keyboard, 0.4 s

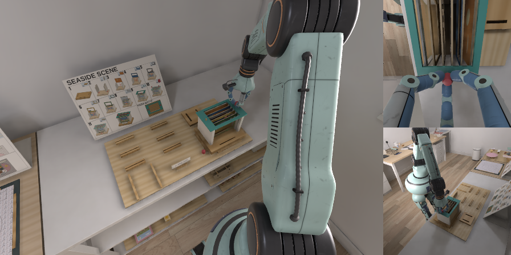R 203 577 584, -5 100 -5, 3 5 100, 12, tips 0 -13 146, 12 8 146, -13 7 146. Base. Head -30 52. Camera 756, 0 79 61, 100 0 0

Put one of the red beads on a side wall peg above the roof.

> f9 x12
